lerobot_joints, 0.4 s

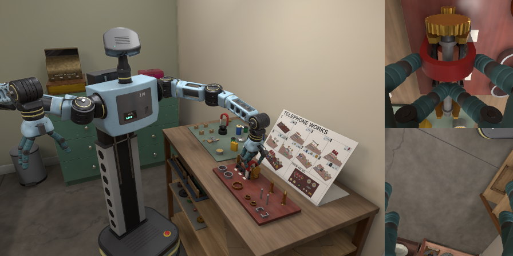R joints 61 126 -38 121 119 -103 -83, 250 -460 311, 0 1 -100, 0 100 1, 112, tips 19 -66 131, 19 66 131, -19 66 131, -19 -66 131. L joints 90 24 -104 42 -81 90 -98, 597 273 91, -14 7 -99, -43 -90 0, 49, tips 19 31 130, 19 -34 131, -19 -5 131, -19 5 131. Torso joints 692. Base. Camera 1103 -671 735, -62 67 -41, 74 68 -1
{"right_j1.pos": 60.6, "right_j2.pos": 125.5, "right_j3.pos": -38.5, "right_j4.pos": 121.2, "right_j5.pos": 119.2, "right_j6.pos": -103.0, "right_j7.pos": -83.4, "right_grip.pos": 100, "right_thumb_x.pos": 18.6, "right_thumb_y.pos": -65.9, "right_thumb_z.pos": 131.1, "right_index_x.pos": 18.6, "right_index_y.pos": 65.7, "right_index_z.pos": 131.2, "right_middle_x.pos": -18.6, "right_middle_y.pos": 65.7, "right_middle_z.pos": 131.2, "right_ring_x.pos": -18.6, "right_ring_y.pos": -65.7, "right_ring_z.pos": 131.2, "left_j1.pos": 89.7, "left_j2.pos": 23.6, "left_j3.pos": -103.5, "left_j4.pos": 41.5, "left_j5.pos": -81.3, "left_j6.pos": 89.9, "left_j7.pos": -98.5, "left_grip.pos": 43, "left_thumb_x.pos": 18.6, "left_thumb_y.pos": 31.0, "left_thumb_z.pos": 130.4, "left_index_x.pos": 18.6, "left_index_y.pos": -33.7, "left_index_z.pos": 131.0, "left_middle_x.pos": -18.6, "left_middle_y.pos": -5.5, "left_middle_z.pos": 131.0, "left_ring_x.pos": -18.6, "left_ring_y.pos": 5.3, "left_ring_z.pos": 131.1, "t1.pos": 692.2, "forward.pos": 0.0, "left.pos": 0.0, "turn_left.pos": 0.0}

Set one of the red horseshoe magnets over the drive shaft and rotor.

{"right_j1.pos": 60.7, "right_j2.pos": 125.6, "right_j3.pos": -38.5, "right_j4.pos": 121.2, "right_j5.pos": 119.2, "right_j6.pos": -103.1, "right_j7.pos": -83.4, "right_grip.pos": 100, "right_thumb_x.pos": 18.6, "right_thumb_y.pos": -65.8, "right_thumb_z.pos": 131.2, "right_index_x.pos": 18.6, "right_index_y.pos": 65.7, "right_index_z.pos": 131.2, "right_middle_x.pos": -18.6, "right_middle_y.pos": 65.7, "right_middle_z.pos": 131.2, "right_ring_x.pos": -18.6, "right_ring_y.pos": -65.7, "right_ring_z.pos": 131.2, "left_j1.pos": 89.5, "left_j2.pos": 23.7, "left_j3.pos": -103.6, "left_j4.pos": 41.9, "left_j5.pos": -81.3, "left_j6.pos": 89.9, "left_j7.pos": -98.3, "left_grip.pos": 65, "left_thumb_x.pos": 18.6, "left_thumb_y.pos": 48.7, "left_thumb_z.pos": 131.3, "left_index_x.pos": 18.6, "left_index_y.pos": -50.7, "left_index_z.pos": 131.0, "left_middle_x.pos": -18.6, "left_middle_y.pos": -33.3, "left_middle_z.pos": 131.4, "left_ring_x.pos": -18.6, "left_ring_y.pos": 33.0, "left_ring_z.pos": 131.5, "t1.pos": 692.1, "forward.pos": 0.1, "left.pos": -0.1, "turn_left.pos": 0.0}
